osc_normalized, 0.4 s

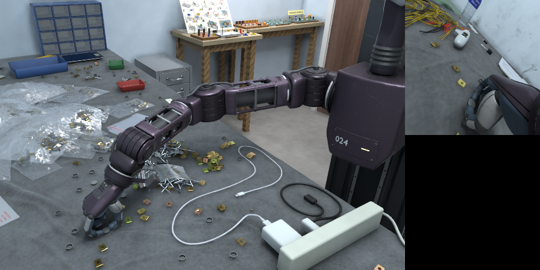R 697 -241 0, -1 0 -100, 100 -5 0, 6, tips 14 25 90, 16 50 92, 6 37 55, -8 34 49, -18 34 45. Base. Camera 899 302 512, -59 -67 -45, -75 66 1

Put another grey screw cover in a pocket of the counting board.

[-0.142, -0.158, 0.218, -0.006, -0.005, -0.037, 0.95, -0.003, -0.008, 0.002, -0.004, 0.007, 0.002, 0.000, 0.000, 0.000, 0.001, 0.008, 0.004, 0.000, 0.000, 0.000, 0.000, 0.000, 0.000]
